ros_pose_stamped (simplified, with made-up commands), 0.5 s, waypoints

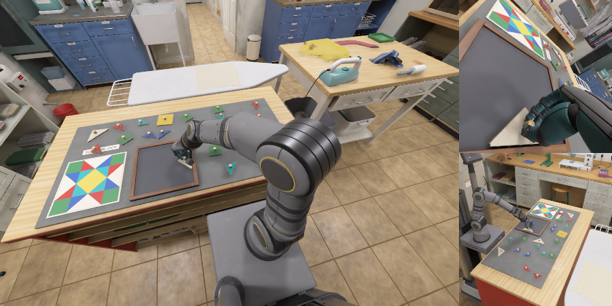R 401 233 42, 3 -4 -100, 58 81 -1, 8, tips 13 27 104, 18 48 105, 3 48 105. Base. Head -14 54. Camera 10 141 574, 56 -14 -81, -25 -97 0
pose: {position: {x: 0.4014, y: 0.2333, z: 0.0423}, orientation: {x: 0.306, y: 0.952, z: -0.012, w: 0.021}}
gripper: {position: 0.0078}
thumb: {thumb_x: 0.0129, thumb_y: 0.0274, thumb_z: 0.1044}
index: {index_x: 0.0180, index_y: 0.0477, index_z: 0.1054}
middle: {middle_x: 0.0034, middle_y: 0.0479, middle_z: 0.1054}
base: {forward: 0.0000, left: 0.0000, turn_left: 0.000}
head: {pan: -0.250, tilt: 0.951}

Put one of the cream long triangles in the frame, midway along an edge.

pose: {position: {x: 0.4019, y: 0.2303, z: 0.0400}, orientation: {x: 0.306, y: 0.952, z: -0.012, w: 0.021}}
gripper: {position: 0.0132}
thumb: {thumb_x: 0.0129, thumb_y: 0.0242, thumb_z: 0.1045}
index: {index_x: 0.0181, index_y: 0.0499, index_z: 0.1055}
middle: {middle_x: 0.0034, middle_y: 0.0512, middle_z: 0.1054}
base: {forward: 0.0001, left: -0.0001, turn_left: 0.000}
